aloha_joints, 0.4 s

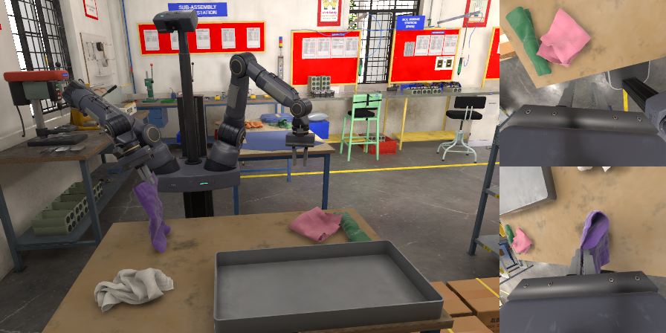R joints 35 36 58 104 -37 52 41, 471 -109 254, 12 40 -91, -6 -91 -41, 3. L joints -24 23 -74 100 10 59 -70, 351 466 258, 0 0 -100, -34 -94 0, 30. Torso joints 580. Base. Camera 1581 164 665, -95 7 -32, 9 100 -3
[-0.412, 0.395, -1.299, 1.737, 0.167, 1.033, -1.228, 0.27, 0.610, 0.631, 1.007, 1.810, -0.639, 0.912, 0.708, 0.03, 0.580, 0.000, 0.000, 0.000]

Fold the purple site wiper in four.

[-0.413, 0.394, -1.300, 1.735, 0.166, 1.036, -1.228, 0.27, 0.345, 0.668, 0.914, 1.772, -0.752, 0.951, 0.935, 0.00, 0.579, 0.000, 0.000, 0.000]
